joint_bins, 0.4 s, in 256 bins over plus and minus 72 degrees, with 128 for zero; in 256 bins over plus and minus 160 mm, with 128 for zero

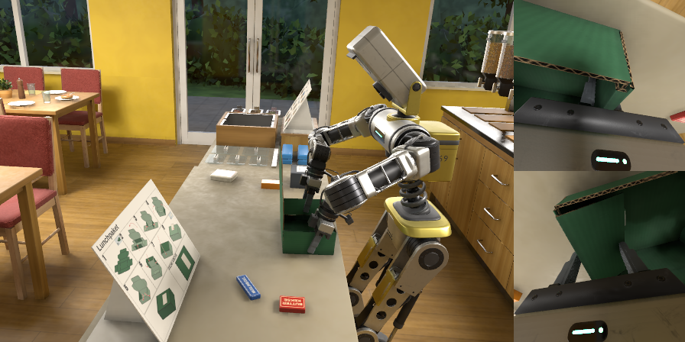R joints 52 42 -78 133 48 -92 86, 323 -107 77, 22 7 -97, 3 100 8, 70. L joints 79 35 -119 129 39 -74 107, 326 115 23, 33 -1 -94, 1 100 0, 14. Torso joints 416. Base. Camera 540 1403 762, -2 -94 -34, -100 1 3

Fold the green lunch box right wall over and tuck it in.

122 133 117 130 103 130 131 162 128 128 128 128 128 128 128 32 128 128 128 128
